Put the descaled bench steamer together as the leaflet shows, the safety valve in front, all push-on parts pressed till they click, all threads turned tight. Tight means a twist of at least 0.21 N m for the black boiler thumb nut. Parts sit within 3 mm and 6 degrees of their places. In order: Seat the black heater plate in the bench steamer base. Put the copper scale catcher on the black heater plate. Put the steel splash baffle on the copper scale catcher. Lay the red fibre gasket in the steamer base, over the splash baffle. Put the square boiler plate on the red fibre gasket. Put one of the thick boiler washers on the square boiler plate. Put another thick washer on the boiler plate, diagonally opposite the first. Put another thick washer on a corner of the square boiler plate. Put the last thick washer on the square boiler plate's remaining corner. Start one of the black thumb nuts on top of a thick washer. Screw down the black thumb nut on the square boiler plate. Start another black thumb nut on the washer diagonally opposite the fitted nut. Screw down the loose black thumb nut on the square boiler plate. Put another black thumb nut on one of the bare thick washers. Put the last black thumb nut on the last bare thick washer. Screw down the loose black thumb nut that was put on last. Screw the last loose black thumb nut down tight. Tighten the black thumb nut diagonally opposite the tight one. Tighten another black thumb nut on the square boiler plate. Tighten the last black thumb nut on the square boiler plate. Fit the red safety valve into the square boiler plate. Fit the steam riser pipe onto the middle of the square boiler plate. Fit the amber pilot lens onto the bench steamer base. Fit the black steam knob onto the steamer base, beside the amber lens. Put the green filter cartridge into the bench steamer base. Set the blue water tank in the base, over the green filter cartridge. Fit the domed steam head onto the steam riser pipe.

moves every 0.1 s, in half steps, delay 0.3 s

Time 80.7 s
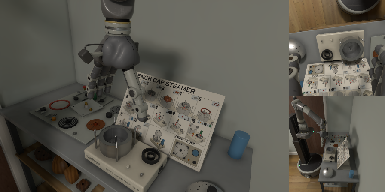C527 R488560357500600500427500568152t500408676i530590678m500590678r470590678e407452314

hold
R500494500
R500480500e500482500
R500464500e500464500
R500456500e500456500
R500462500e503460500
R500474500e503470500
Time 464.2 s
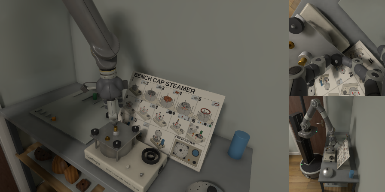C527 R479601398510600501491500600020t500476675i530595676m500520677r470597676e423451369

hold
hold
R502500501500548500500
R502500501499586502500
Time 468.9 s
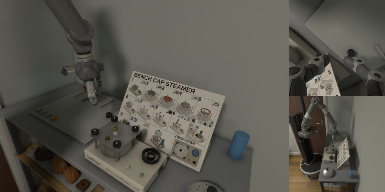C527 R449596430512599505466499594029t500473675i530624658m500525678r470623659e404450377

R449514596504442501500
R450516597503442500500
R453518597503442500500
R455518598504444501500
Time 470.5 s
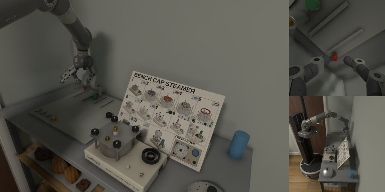C527 R413612514489598515407495462029t500473675i530625657m500525678r470623659e415500415

R499510513
hold
R502498501502500501500
hold
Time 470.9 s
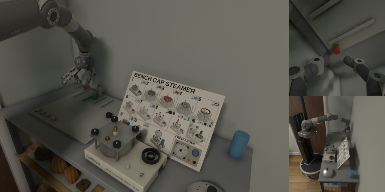C527 R412616521487598515411496455029t500473675i530625657m500525678r470623659e413511419

hold
R498508499
R500516497
R500522497
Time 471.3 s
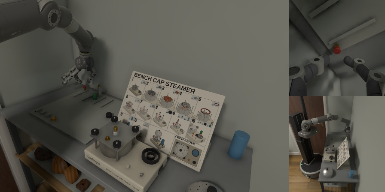C527 R412616521487598515411495455029t500473675i530625657m500525678r470623659e413511419

R498522499501500498500
R498520499
R498518499
R500518500
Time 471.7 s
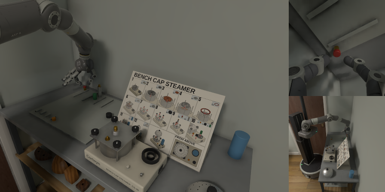C527 R412620520487598516411496455029t500473675i530625657m500525678r470623659e413513419

R500518500
R500514500
R500510500
hold
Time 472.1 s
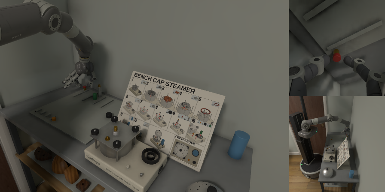C527 R412624520488598516411496455029t500473675i530625657m500525678r470623659e413514420

hold
hold
hold
Rt500503500m500496500r500502498
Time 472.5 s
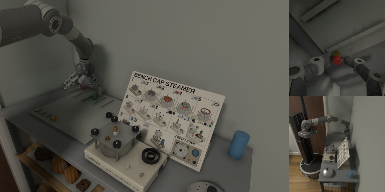C527 R412625520488598516411496455029t500473675i530625657m500525678r470623659e413516420

Rt500511500m500489500
Rt500507498i500498502m500488496r500501499
Rt500501501i500499500m500497500r500502498
Rt500505498i500499501m500491497
Rt500518493i500495504m500475489r500499500
Rt500528486i500492506m500460477r500496503
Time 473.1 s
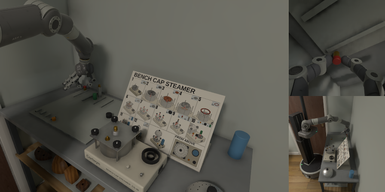C527 R412625520488598516411496455016t500478675i530624658m500517677r470622660e413516420

Rt500530485i500492506m500457474r500493505
Ri500492506r500495504
R501494498i500492505r500497502
R501488498i500492505r500499501
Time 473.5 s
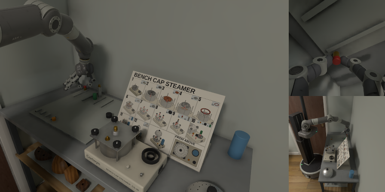C527 R412625520488598516411496455012t500480674i530617663m500516677r470615665e413516420

R500482500i500492505
R498480499i500492505r500497502
R500476500i500492505r500498501
R500476500i500491504
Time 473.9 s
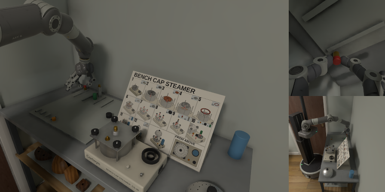C527 R412624520488598516411496455012t500481674i530608669m500516677r470609669e413514420

R501484498i500493504r500499501
R500496497r500496502
Ri500498501r500497502
hold
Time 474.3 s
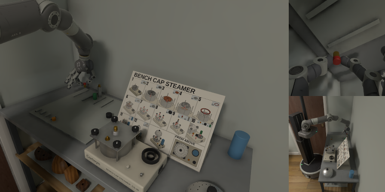C527 R412619520488598516411496455012t500481674i530598675m500516677r470607671e414511419

R500496500m500457473r500498501
R501484496r500500499
R506472487
R516462469r500498501
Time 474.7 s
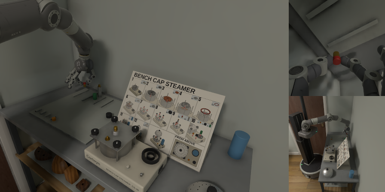C527 R412619520488598516411496455012t500481674i530595676m500516677r470604672e414511419

R523462449499502502500r500494503
R530462428499504502500
R538464414500506500500
R544464400500506500500r500497501
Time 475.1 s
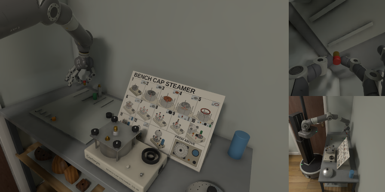C527 R414613516488598516411496455012t500481674i530595676m500516677r470602673e417500414

R547466390497506500500
R551470386496508502500
R551474386499508502500
R551476386499508502500e517434425
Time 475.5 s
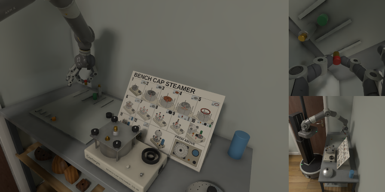C527 R422605496489598518409497459012t500481674i530595676m500516677r470596676e425479400

R550476384497506500500e513442427
R550478387497506500500e516448424
R551480386497508500500e514454422
R553482384499508502500e511458423
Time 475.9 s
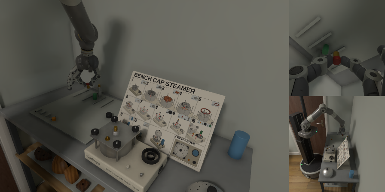C527 R434599470490598518407497465012t500481674i530595676m500516677r470595676e430464383

R551482386499506502500
R551484386497506500500
R551484386497508500500
R553486384499508502500
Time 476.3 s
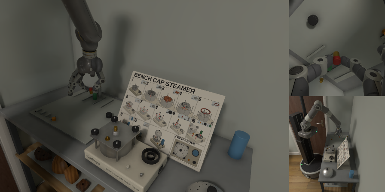C527 R444595445491598519405497470012t500481674i530595676m500516677r470595676e432454365

R553488384499506502500
R553490384499506502500
R550490384499508502500
R549490386499508502500e485484444
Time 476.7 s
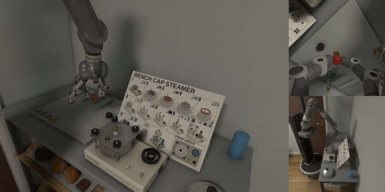C527 R456592419492598519403496475012t500481674i530595676m500516677r470595676e432448348

R549494389497508500500
R544498403497506500500e499496449
R538500416498506499500e510502440
R533504425e514506441
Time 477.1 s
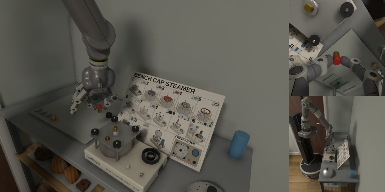C527 R466589394492598519402496481012t500481674i530595676m500516677r470595676e429445334

R529508433499504502500e516512448
R521516455e520516459
R511524478500502500500e525518471
R504522493e522512484
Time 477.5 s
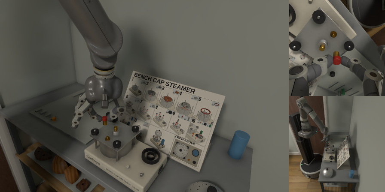C527 R474590375493598519401496484012t500481674i530595676m500516677r470595676e432446321

Re510504495
R500500500
hold
hold
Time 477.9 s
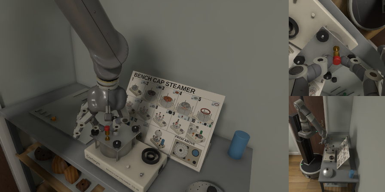C527 R477594371493598519401495486012t500481674i530595676m500516677r470595676e436449317

R500502500
R498506499
R498510499e511508491
R500512500e513510488
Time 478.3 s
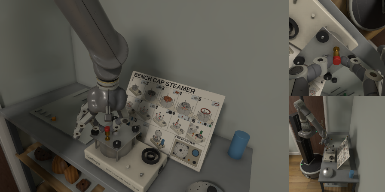C527 R477594371493598519401496486012t500481674i530595676m500516677r470595676e436449317

R500512500e512510489
R500512500e511510491
R500512500e512510492
R500512500e512510492
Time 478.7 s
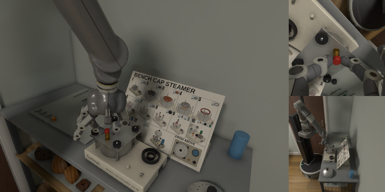C527 R477597371493598519401496486012t500481674i530595676m500516677r470595676e438451315

R501510498e511508491
R500510500e511508491
R500510500e510508495
Re507504498
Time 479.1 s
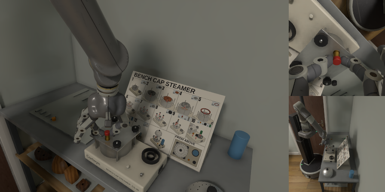C527 R477599370493598519401496486012t500481674i530595676m500516677r470595676e440453313

hold
hold
hold
R500504500
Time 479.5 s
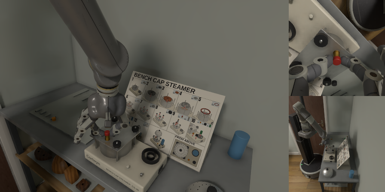C527 R477599371493598519401496486012t500481674i530595676m500516677r470595676e441453312

R500500500e499504492
R500496500e499504486
R500494500e499502489
Re498498493
R501492498
hold
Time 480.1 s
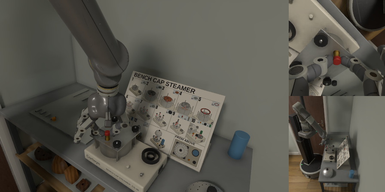C527 R477599371493598519401495486012t500481674i530595676m500516677r470595676e441454310

hold
R500498500t500521491m500466482r500499500
R500500500t500507497m500488495
Rt500499500m500501500r500501500
Rt500498500m500502500r500501500
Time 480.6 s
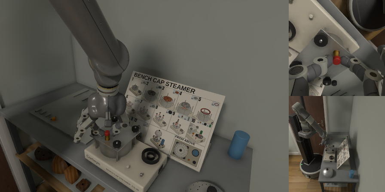C527 R477598371493598519401495486012t500481674i530595676m500516677r470595676e441454310

Rt500497500m500502500
Rt500496500m500503500
Rt500491501i500514492m500510500r500514492
R498498499t500493501i500517491m500509500r500519489
R498484499i500517490m500506500r500520488
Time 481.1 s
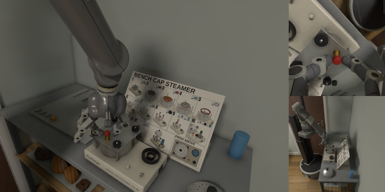C527 R477598371493598519401496486020t500477675i530595676m500520678r470596676e441454310

R500468503i500514490r500515489
R494458519498504499500t500498500i500513490r500510492
R489456541497508500500
R479466570497510500500i500506496
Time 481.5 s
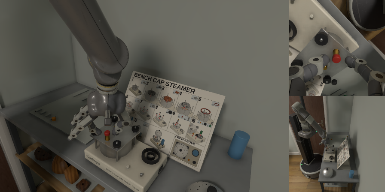C527 R477595371493598519401496486034t500471676i530614665m500528678r470619662e439452309

R474478591496514502500r500505496
R471488604496516502500e509498563
R471492610496518499500r500502498e512504569
R468498610496518499500i500502498e513506577
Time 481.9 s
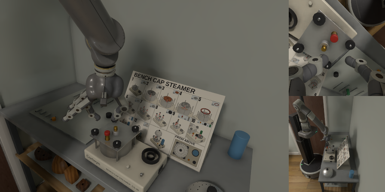C527 R472587385494598517400495494036t500469676i530625657m500528678r470622659e434448319

R468500613497518500500e513512580
R467502614496518502500
R467506614496518502500
R467508617496518499500
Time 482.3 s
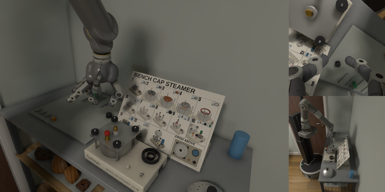C527 R466587409496599514400495508036t500469676i530623659m500528678r470624657e437449335

R467508620496518499500
R465510623496518502500
R466512622496520502500
R466516622497520500500
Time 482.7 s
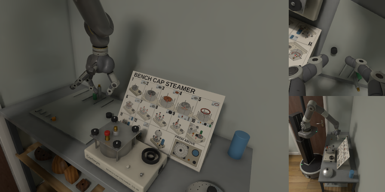C527 R459588435497599510403495523036t500469676i530623659m500528678r470624657e440456355

R463516622497518500500
R465518620496518502500
R467520620496520502500
R470524614499518502500
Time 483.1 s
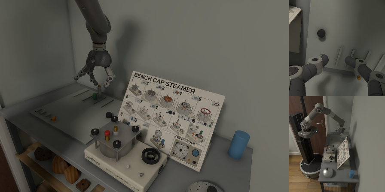C527 R451592462497600507407495537036t500469676i530623659m500528678r470624657e439467377

R472524603499516502500
R477524588499514502500
R481522574500510500500
R487524555500508500500
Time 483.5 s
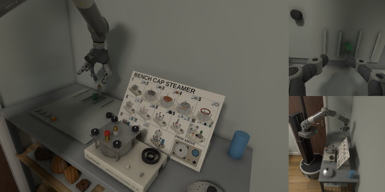C527 R445597487496600503414495550036t500469676i530623659m500528678r470624657e435483397

R491522535502506501500
R497518519
hold
hold
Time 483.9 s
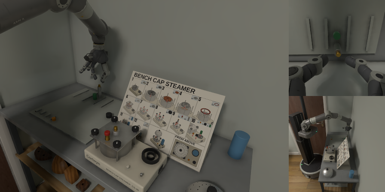C527 R441602499495600502418494556036t500469676i530623659m500528678r470624657e430496407

hold
hold
hold
R500508500
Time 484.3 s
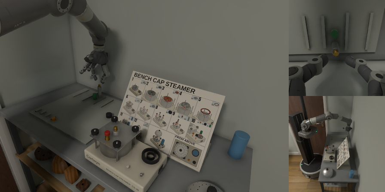C527 R441603500495600503418494556036t500469676i530623659m500528678r470624657e430497408

R500518500
R500524500
R500522500
R498522499
R500524500
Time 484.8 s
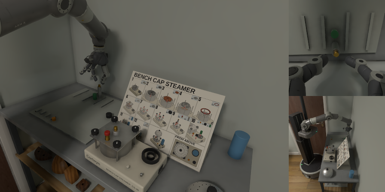C527 R441605500495600503417494556036t500469676i530623659m500528678r470624657e430499408

R500526500
R500524500
R500524500
R500524500
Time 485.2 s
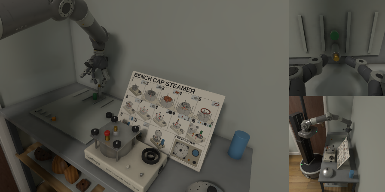C527 R441611500495600503417494556036t500469676i530623659m500528678r470624657e430502409

R500518500
R500510500
hold
hold
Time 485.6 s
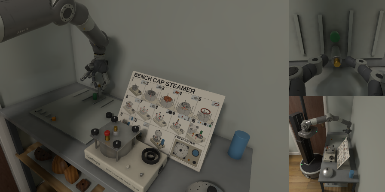C527 R441616500495600503418494556036t500469676i530623659m500528678r470624657e431505410

hold
Rt500508500i500502498m500492500
Rt500511500m500489500
Rt500508500m500493500
Rt500507498i500501499m500489496r500498502
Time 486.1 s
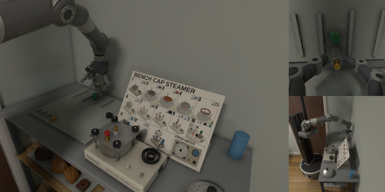C527 R441617500495600503417494556036t500469676i530623659m500528678r470624657e431505410

Rt500517493i500498502m500472487r500494505
Rt500528486i500495504m500458476r500493506
R500498500t500529485i500492506m500458475r500492506
R500492500t500530486i500492506m500457476r500492506
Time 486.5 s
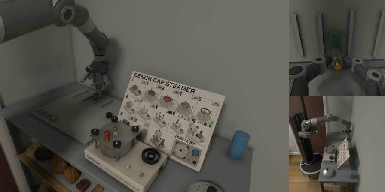C527 R441617500495600503417494556020t500477676i530622660m500520678r470624657e431505410

R500484500t500529486i500495503m500457475r500492506
R501480498i500499501r500492505
R501478498i500501499r500492505
R500474500r500492505
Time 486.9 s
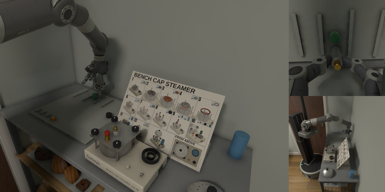C527 R441616501495600503417494556016t500479675i530610669m500519677r470615665e431505410

R500480500i500502499r500492505
R500490500
hold
hold
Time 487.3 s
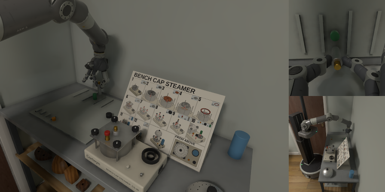C527 R441611501495600503417494556016t500479675i530605672m500519677r470604672e430501409

hold
R501484496
R504470490
R509460471
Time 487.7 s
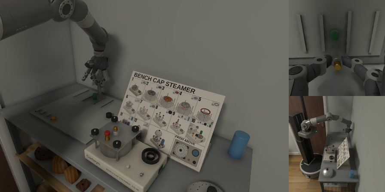C527 R441610501495600503417494556016t500479675i530608670m500519677r470599675e430502409

R517460453
R524456436
R528456419
R533458404
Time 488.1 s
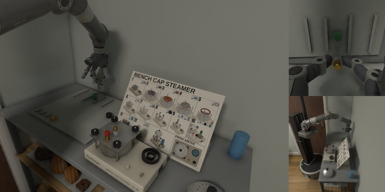C527 R443603495495600503418494556016t500479675i530608670m500519677r470599675e432492404

R536460394
R540462389
R540464387
R539468388e512444415
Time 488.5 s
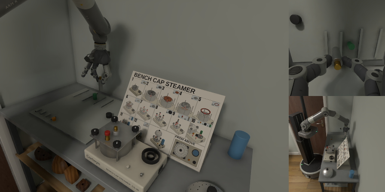C527 R450594475495600504417494556016t500479675i530608670m500519677r470599675e437475388

R539470388
R541472385
R541474385
R540476387
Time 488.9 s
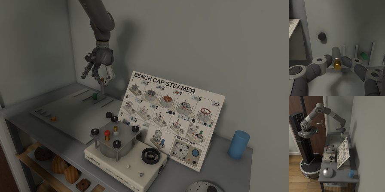C527 R458587450495600504417494556016t500479675i530608670m500519677r470599675e439461369

R540478387
R541480385
R541480385
R541484385
